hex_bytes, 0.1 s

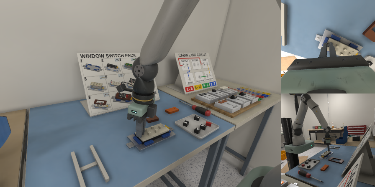R 17 306 417, 0 100 0, 44 0 90, 8. Camera 346, 2 36 93, 100 -6 0

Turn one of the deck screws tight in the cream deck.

8087FC80080D80CAB7FFF
